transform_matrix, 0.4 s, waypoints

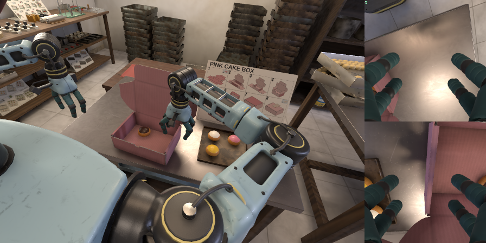R 470 -128 977, 5 4 -100, 2 100 4, 62, tips 19 -39 131, 19 39 131, -19 39 131, -19 -39 131. L 419 268 1020, 0 0 -100, 34 94 0, 62, tips 18 39 131, 19 -39 131, -19 -39 131, -19 39 131. Base. Camera -1 -233 1447, 74 14 -66, 25 -97 8
right matrix: -0.998 0.021 0.052 0.470 0.023 0.999 0.038 -0.128 -0.051 0.039 -0.998 0.977; gripper: 0.062; thumb: 0.019 -0.039 0.131; index: 0.019 0.039 0.131; middle: -0.019 0.039 0.131; ring: -0.019 -0.039 0.131
left matrix: -0.940 0.340 -0.001 0.419 0.340 0.940 -0.005 0.268 -0.001 -0.005 -1.000 1.020; gripper: 0.062; thumb: 0.018 0.039 0.131; index: 0.019 -0.039 0.131; middle: -0.019 -0.039 0.131; ring: -0.019 0.039 0.131
base: 0.000 0.000 0.000

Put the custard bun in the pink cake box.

right matrix: -1.000 -0.030 0.000 0.510 -0.030 1.000 0.006 -0.263 -0.001 0.006 -1.000 0.966; ring: -0.019 -0.039 0.132
left matrix: -0.940 0.340 -0.001 0.419 0.340 0.940 -0.002 0.267 0.000 -0.003 -1.000 1.020; thumb: 0.018 0.039 0.130; index: 0.019 -0.040 0.130
